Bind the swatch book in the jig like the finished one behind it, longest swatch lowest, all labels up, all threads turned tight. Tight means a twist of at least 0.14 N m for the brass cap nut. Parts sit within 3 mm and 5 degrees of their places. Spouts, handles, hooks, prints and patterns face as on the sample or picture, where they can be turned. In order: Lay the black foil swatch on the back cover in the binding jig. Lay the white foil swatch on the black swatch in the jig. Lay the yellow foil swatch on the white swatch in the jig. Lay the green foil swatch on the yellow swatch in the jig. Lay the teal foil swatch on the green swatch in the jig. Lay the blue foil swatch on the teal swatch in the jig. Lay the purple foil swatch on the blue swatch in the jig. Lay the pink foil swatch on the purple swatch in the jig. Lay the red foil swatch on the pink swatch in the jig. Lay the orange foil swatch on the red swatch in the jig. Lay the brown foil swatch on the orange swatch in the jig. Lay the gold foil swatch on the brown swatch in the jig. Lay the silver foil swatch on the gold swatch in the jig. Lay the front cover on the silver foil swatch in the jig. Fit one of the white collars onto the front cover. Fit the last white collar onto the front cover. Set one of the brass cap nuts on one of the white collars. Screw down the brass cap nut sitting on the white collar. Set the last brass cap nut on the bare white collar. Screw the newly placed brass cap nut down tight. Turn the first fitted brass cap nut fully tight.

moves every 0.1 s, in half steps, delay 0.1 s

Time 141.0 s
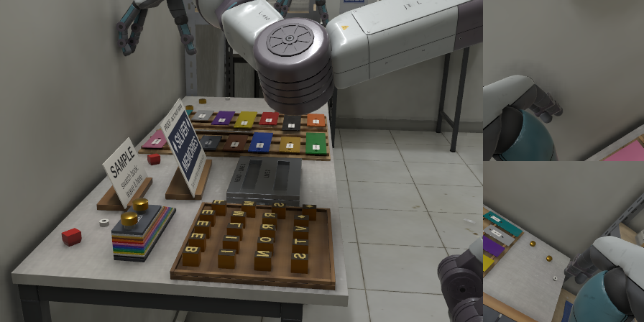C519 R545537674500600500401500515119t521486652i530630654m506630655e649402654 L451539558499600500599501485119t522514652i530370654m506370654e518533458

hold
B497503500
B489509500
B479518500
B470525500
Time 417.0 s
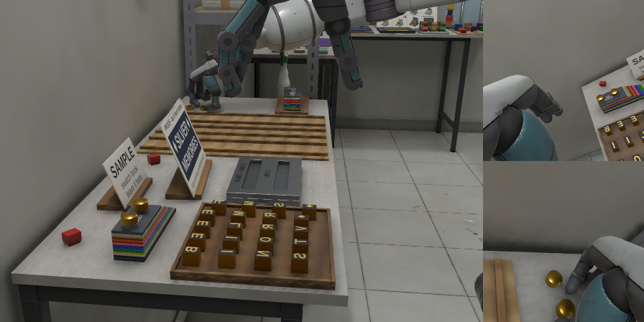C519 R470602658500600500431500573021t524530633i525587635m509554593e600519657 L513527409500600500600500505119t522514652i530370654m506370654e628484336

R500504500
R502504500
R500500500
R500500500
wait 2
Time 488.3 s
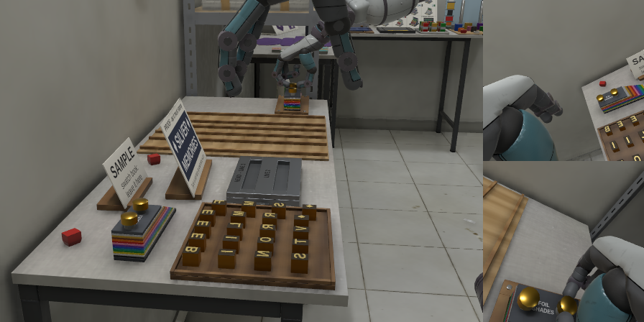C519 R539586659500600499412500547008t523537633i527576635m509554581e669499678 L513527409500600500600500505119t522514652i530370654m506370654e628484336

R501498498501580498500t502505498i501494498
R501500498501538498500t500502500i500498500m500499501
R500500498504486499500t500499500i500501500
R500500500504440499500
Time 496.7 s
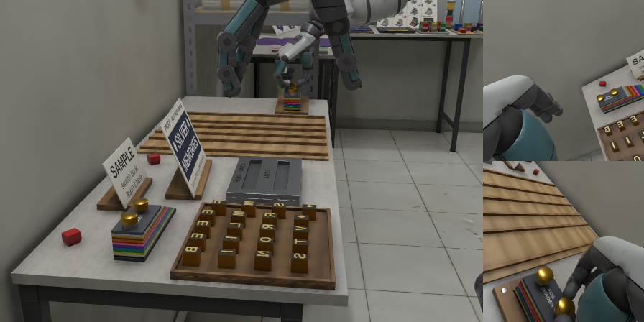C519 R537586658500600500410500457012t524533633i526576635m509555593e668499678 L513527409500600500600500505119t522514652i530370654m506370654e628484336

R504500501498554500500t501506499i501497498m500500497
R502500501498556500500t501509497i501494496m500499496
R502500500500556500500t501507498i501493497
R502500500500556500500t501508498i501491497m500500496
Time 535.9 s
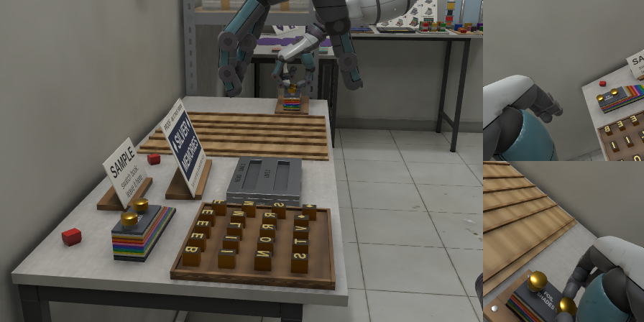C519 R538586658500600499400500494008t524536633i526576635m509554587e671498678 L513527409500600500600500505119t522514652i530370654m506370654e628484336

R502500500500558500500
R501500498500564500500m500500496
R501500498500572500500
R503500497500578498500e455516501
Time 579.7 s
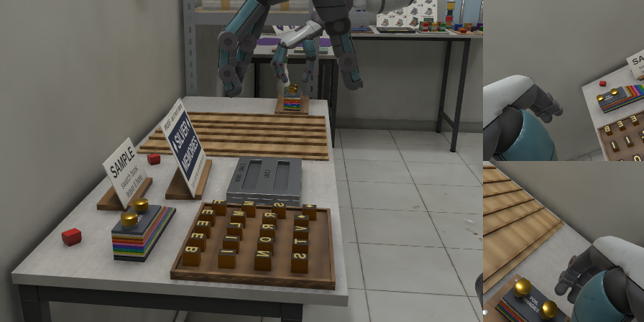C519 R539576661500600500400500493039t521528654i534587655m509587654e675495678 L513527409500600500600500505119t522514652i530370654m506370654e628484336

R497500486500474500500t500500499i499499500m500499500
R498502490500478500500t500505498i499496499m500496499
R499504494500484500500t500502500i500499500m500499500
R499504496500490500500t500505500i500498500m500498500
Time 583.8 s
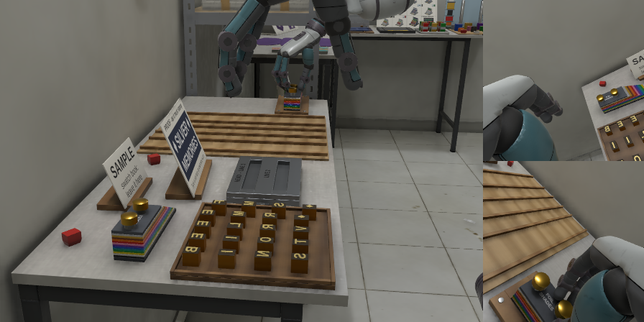C519 R539583658500600500404500473024t521536654i533580655m509580655e672498678 L513527409500600500600500505119t522514652i530370654m506370654e628484336

Rt500504499i500499500m500499499
Rt501513496i499495498m500495497
Rt502522492i499491496m499491495
R500500498500504500500t502523492i499490496m499490496
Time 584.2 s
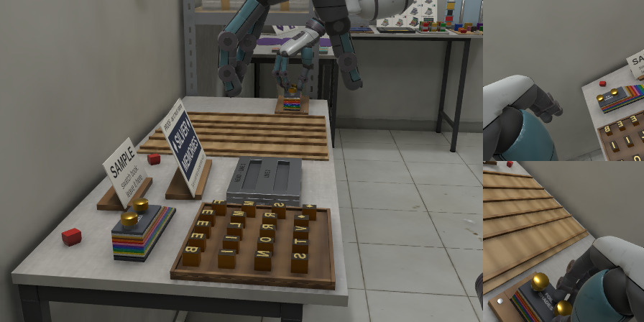C519 R539583658501600499404500473017t522539653i533576655m509577654e672499678 L513527409500600500600500505119t522514652i530370654m506370654e628484336

R500498498500508500500t502524491i498489496m499489495
R500498498500516500500t503526490i497488496m500487495
R498498500500524500500t503526490i497487496
R500500500500528500500
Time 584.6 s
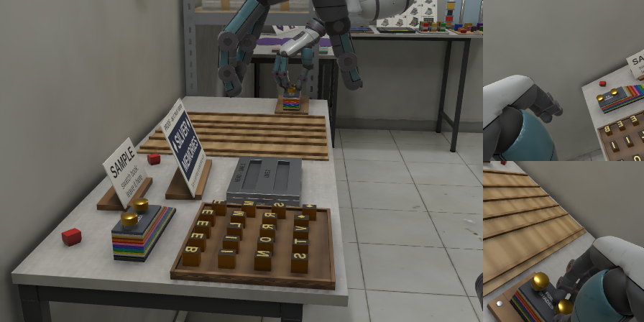C519 R539583658501600499402501479014t521542652i533575654m508576654e672498678 L513527409500600500600500505119t522514652i530370654m506370654e628484336

R500500500500530500500t505526490i498488496
R500500500500530500500t506524491i498489496m499487494
R500500500500526500500t507523492i499491497m499488495
R500500500500516500500t507522493
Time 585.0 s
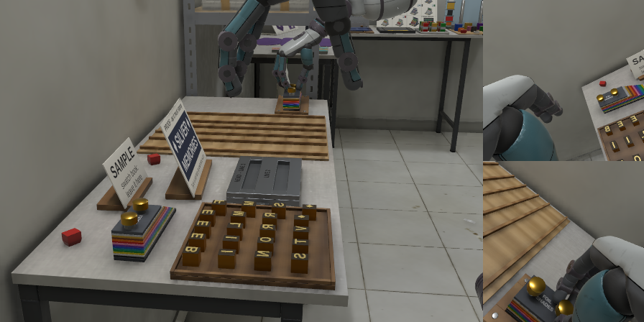C519 R539583658501600499400501500014t518541652i533574654m509577654e673498678 L513527409500600500600500505119t522514652i530370654m506370654e628484336

Rt508521493i498492497m499489495
Rt508520493
hold
R500500500500502500500
R502500500500508500500t508522493i498490497
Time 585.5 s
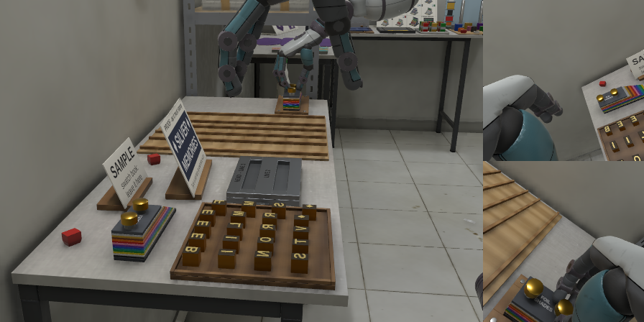C519 R539583658500600499400500506014t518541652i533575654m509576653e673498678 L513527409500600500600500505119t522514652i530370654m506370654e628484336

R503500497500512500500t508523492i498489496
R503500497502516500500t509523492m499489496
R501500498502518500500
R501500498500520500500
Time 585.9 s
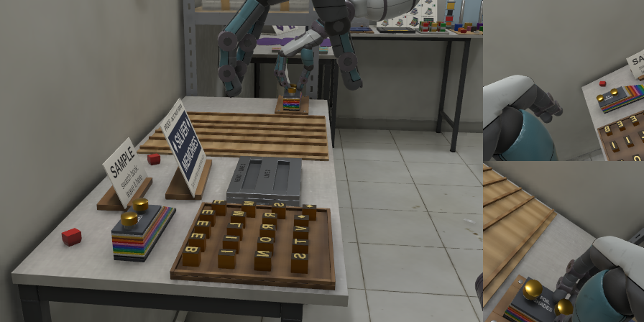C519 R539583658500600500401500514013t518542652i534575654m508576653e673497678 L513527409500600500600500505119t522514652i530370654m506370654e628484336

R500500498500520500500
R500502500500520498500
R500500500500518498500
R500500502500512500500
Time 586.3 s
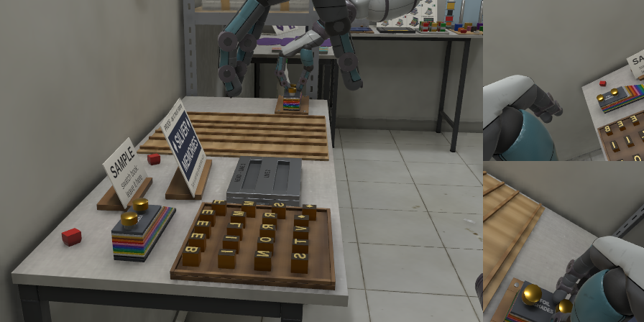C519 R539583657500600500404500527013t524542652i534574653m508577654e672498678 L513527409500600500600500505119t522514652i530370654m506370654e628484336

Rt503522492m500487494
hold
R500500500500500500500
hold
hold
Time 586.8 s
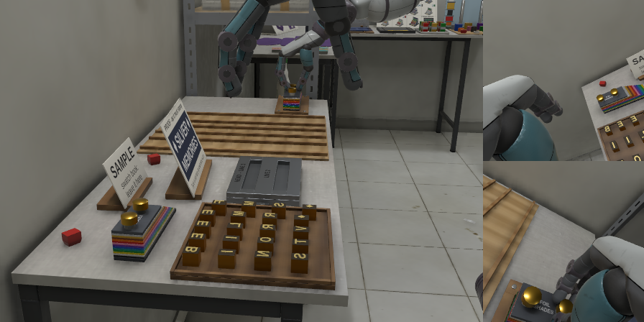C519 R539583657500600500405500532013t523542652i534574653m508577654e672499678 L513527409500600500600500505119t522514652i530370654m506370654e628484336

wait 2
Rt503521493i498491497
Rt501510497i499496499m500494498
R500498500t500499500i500501500m500499500
Rm500501500
R500498500
R500498500500496500500t501500500i500501500m500501500
R500498502500492500500t500499500i500501500m500501500
R502498501500482500500t500494500i500505500m500505500
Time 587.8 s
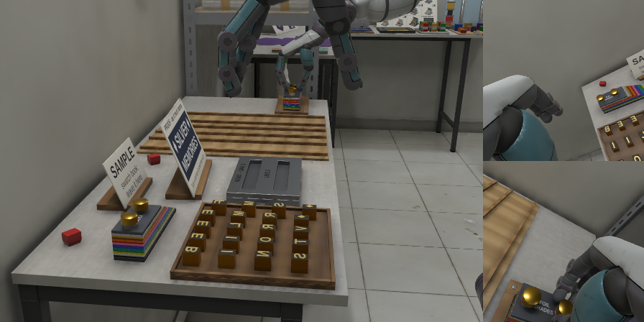C519 R539582657500600500405500530018t523540653i534577654m508579655e672498678 L513527409500600500600500505119t522514652i530370654m506370654e628484336

R502500501500470500500t499491500i500509500m501507499
R500500502500458500500m501505500
R500500502500450500500t499496500i500504501m501501500
R499500504500446502500t500500501i500502501m501500501
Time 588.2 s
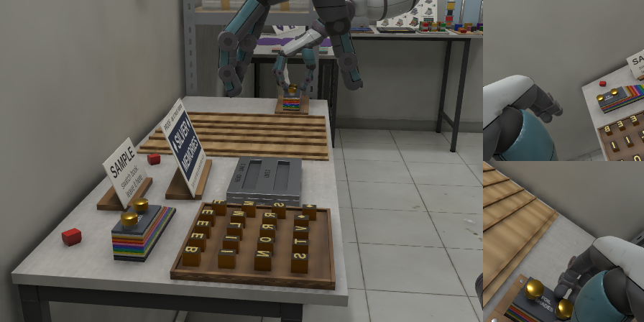C519 R539582658501600500400501506033t522532653i534585654m509586654e673497678 L513527409500600500600500505119t522514652i530370654m506370654e628484336

R499500504500454502500t500501500i500502500
R499500502500464502500t500506499i499499499m500498499
R500500500500478500500t500501500i500498500m500498500
R500500500t500503499i500498500m500498499
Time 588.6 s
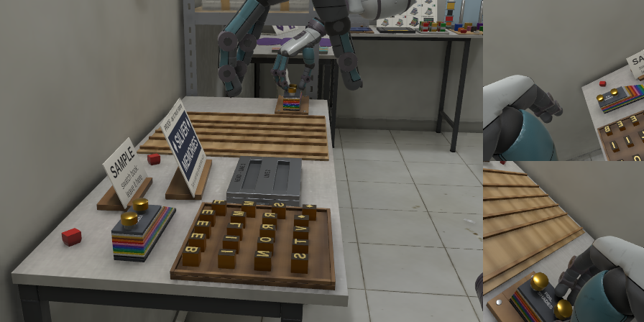C519 R539582658499600500403500475030t522534653i534586654m509584654e673498678 L513527409500600500600500505119t522514652i530370654m506370654e628484336

Rt500507499i500497500m500496499
Rt500498500i500499500m500501500
Ri500501501m500501501
Rt500498501i500498501m500498501
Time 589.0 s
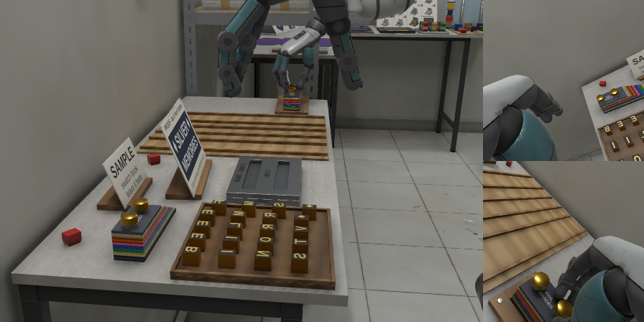C519 R539582658500600500404500473026t522536652i534583654m509583654e672498678 L513527409500600500600500505119t522514652i530370654m506370654e628484336

R500502500t500503501i500494500m500496500
Rm500495500
Rt500504500i500494500m500495500
Rt500504500i500495500m500495500
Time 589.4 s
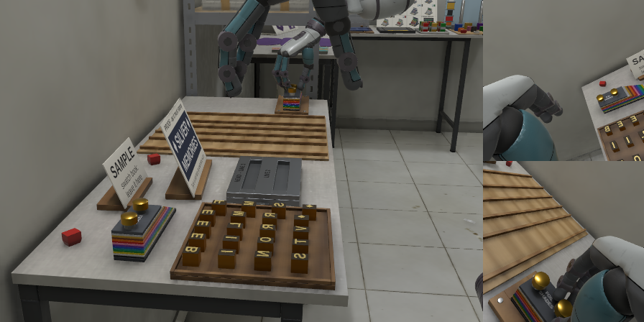C519 R539582658500600500404500473021t522537653i534579655m509579655e672498678 L513527409500600500600500505119t522514652i530370654m506370654e628484336

Rt500501500i500499500m500499500
Rt501510497i499496498m499495497
Rt502521492i498491496m499490495
Rt501519494m499491496
hold
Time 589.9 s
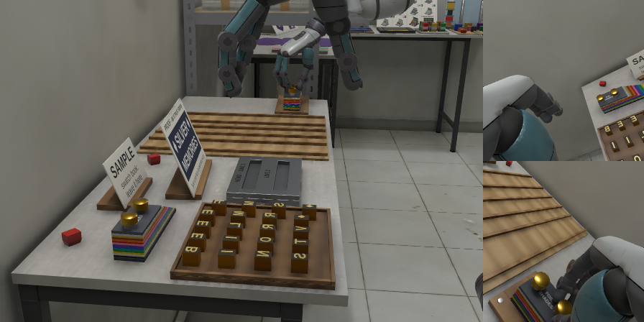C519 R539583658500600500404500473015t522541652i534576654m509577654e672498678 L513527409500600500600500505119t522514652i530370654m506370654e628484336

Rt501519494i498490497m500490496
hold
R500498500500502500500
R500498500500506500500t501518494i499491497m500491496
R500498500500514500500
R500498500498520500500
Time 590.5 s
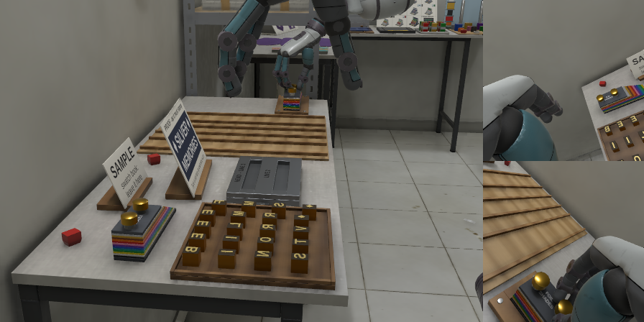C519 R539583658500600500403500475014t522541652i534576654m509577654e673498678 L513527409500600500600500505119t522514652i530370654m506370654e628484336

R501498498498524500500
R501500498500524500500t502517495i498492498
R501500498500524500500
R500500498500524500500t505519494m499489496
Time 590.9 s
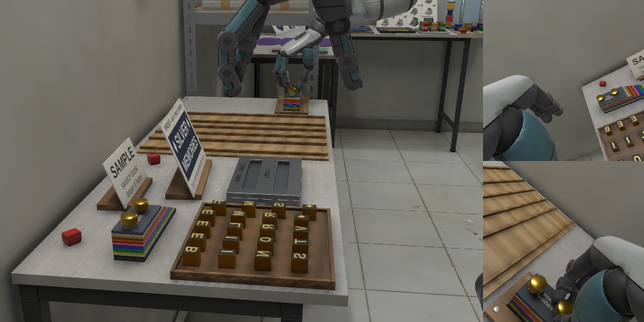C519 R539583658500600500400500491014t519542652i534575654m509578654e674497678 L513527409500600500600500505119t522514652i530370654m506370654e628484336

R500500498500524500500t506522493i498491497m499487495
R501500498500524500500t507523491i498490496
R500500498500526498500t508522492i498491497
R500500498500526498500i498492497
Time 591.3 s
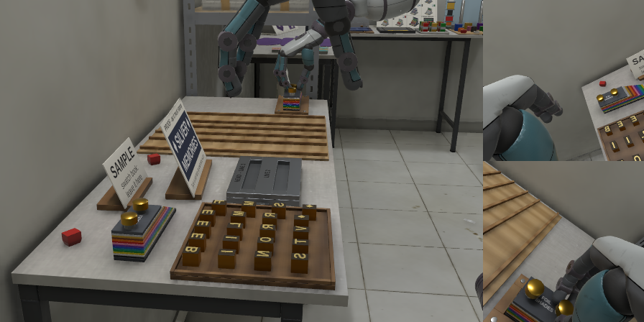C519 R539583658499600500400499509014t518542652i534574654m509578654e674497678 L513527409500600500600500505119t522514652i530370654m506370654e628484336

R500500498500518500500t509521493i498491497
hold
hold
R500500498500506500500
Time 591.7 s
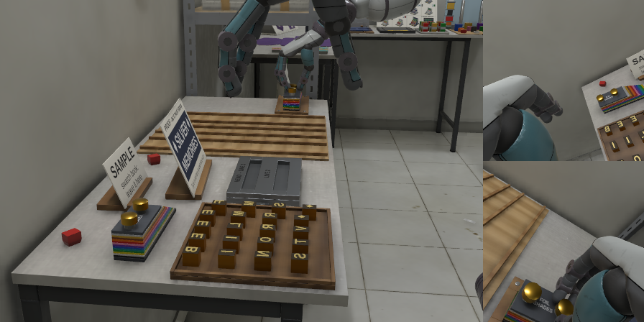C519 R539583658500600500402500521014t518542652i534575654m509577654e673497678 L513527409500600500600500505119t522514652i530370654m506370654e628484336

R500498498500512500500
R500500498501516498500
R501500498500516498500t504518494i498493497m499489495
R502500500500514500500t504520493i498492497m499488495
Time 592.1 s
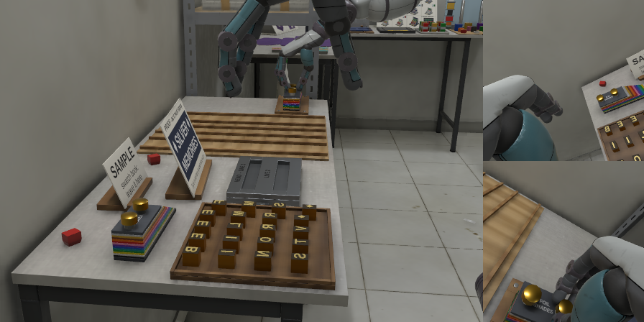C519 R539583657500600500404500528013t523542652i534574654m509577654e673498678 L513527409500600500600500505119t522514652i530370654m506370654e628484336

R502500500500512500500m499487495
Rt504522492m499486494
Ri498492497
hold
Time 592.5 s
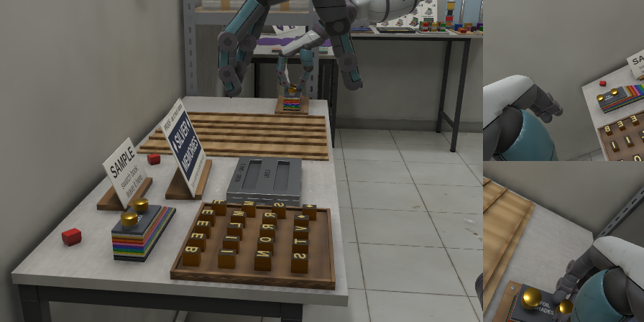C519 R539583657500600500406500535013t522542652i534574653m508578654e672499678 L513527409500600500600500505119t522514652i530370654m506370654e628484336

hold
Rt502511496i499496498m500493497
Rt500499500i501500500m500499500
R500498500i500501500m500501500
hold
Rt501500500i499501500
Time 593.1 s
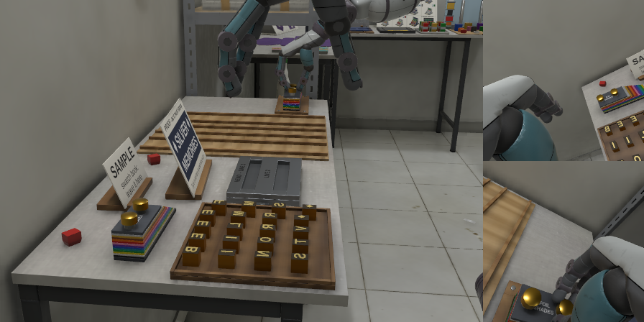C519 R539582657500600500406500535017t522541652i534575654m508580655e672499678 L513527409500600500600500505119t522514652i530370654m506370654e628484336

Rt500499500m500501500
Rt500495500i500505500m500504500
Rt500491500i500508500m501507499
Rt500493501i500509501m501505500
Ri500505501m501501500
Ri500501500
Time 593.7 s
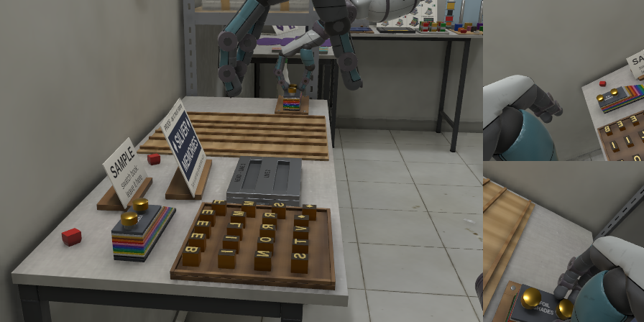C519 R539582657500600500407500536031t522533653i534584654m508586654e672499678 L513527409500600500600500505119t522514652i530370654m506370654e628484336

Rt500499500i500499500
R500498500
R500496500
R500496500
R500496500
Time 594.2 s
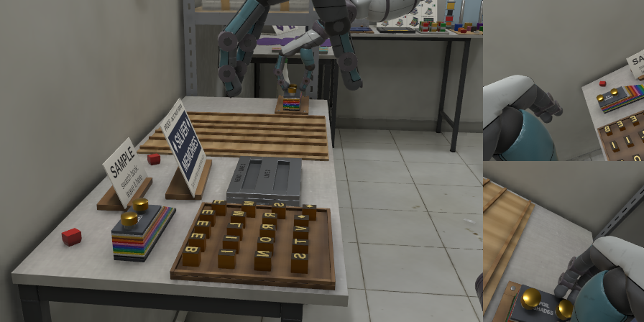C519 R539582657500600500407500536033t521531653i534585654m509585654e672499678 L513527409500600500600500505119t522514652i530370654m506370654e628484336

R500494500
R500492500
R500490500500498500500
R500488502500494500500
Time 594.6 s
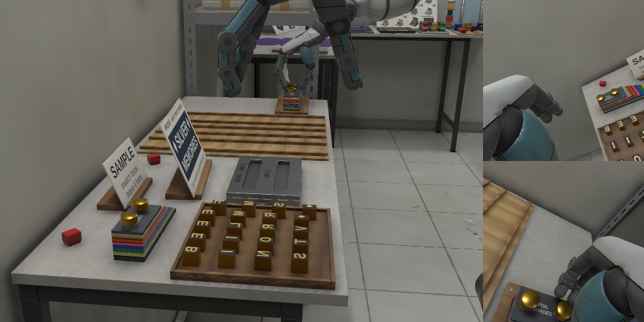C519 R539581657500600500407500536033t521531653i534584654m509585654e672498678 L513527409500600500600500505119t522514652i530370654m506370654e628484336

R500484502500488500500
R500482500500480500500
R500482498500474500500
R501484494500470500500
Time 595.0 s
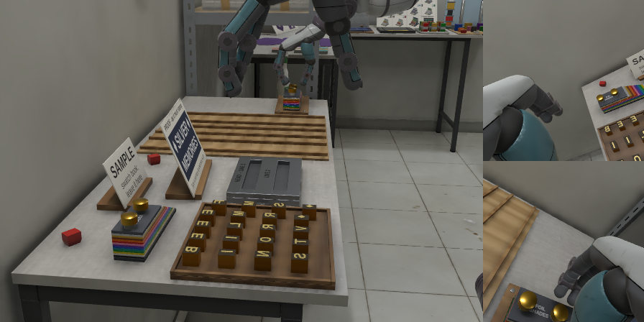C519 R539578657500600500404500527033t521531653i534584654m509585654e673497678 L513527409500600500600500505119t522514652i530370654m506370654e628484336

R499486488500466500500
R497492480500462500500
R496496476500462500500
R496500476500462500500
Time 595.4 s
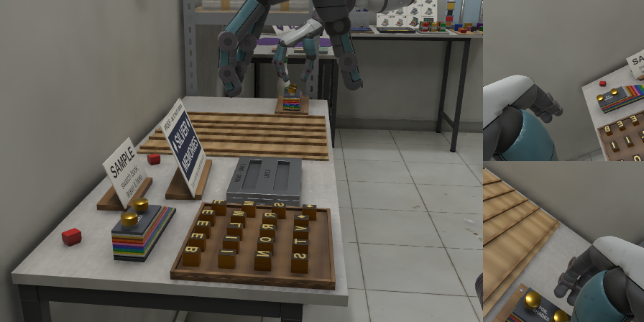C519 R539575655500600500400500502033t521531653i534584654m509585654e674496678 L513527409500600500600500505119t522514652i530370654m506370654e628484336

R496500476500464500500
R497500478500466500500
R497500480500470500500
R498500484500472500500
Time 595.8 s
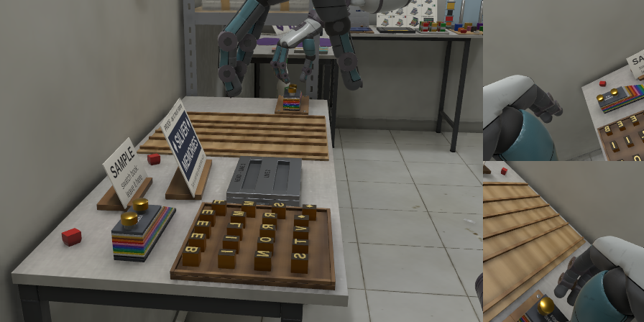C519 R538575649500600500403500476033t521531653i534584654m509585654e672498678 L513527409500600500600500505119t522514652i530370654m506370654e628484336

R499504486500476500500
R499506488500478500500
R500508492500482500500
R499508496500486500500
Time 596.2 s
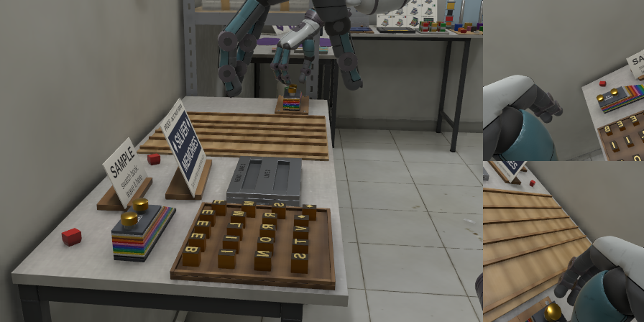C519 R538575646500600501409500458033t521531653i534584654m509585654e670500678 L513527409500600500600500505119t522514652i530370654m506370654e628484336

R500508498500488500500
R500506498500492500500
R500504500500496500500
hold
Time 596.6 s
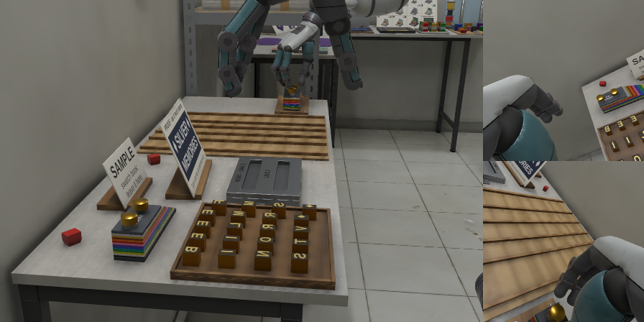C519 R538577646500600501413500450033t521531653i534584654m509585654e668502678 L513527409500600500600500505119t522514652i530370654m506370654e628484336

hold
hold
R500508500
R500516498
R500520498
